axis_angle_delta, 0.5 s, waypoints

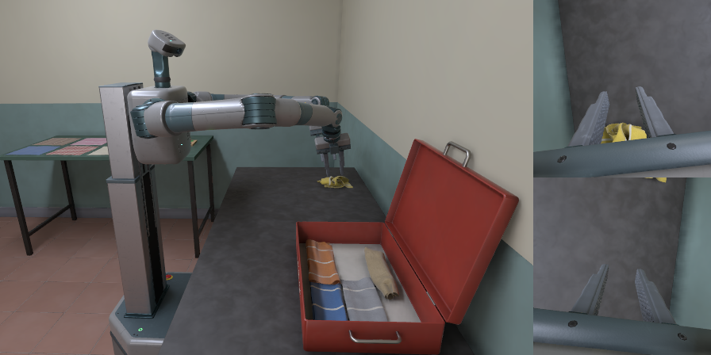R 755 -67 177, 16 34 -93, 99 1 17, 44. L 754 152 176, 16 -34 -93, -99 -1 -17, 44. Base. Camera 552 -1494 625, -5 95 -31, 100 5 -1

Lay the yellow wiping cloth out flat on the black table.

right position: 0.0 0.0 -0.1
left position: 0.1 -0.1 -0.1; rotation: 0.61 0.78 -0.12 0.1
base: 0.8 13.3 0.2
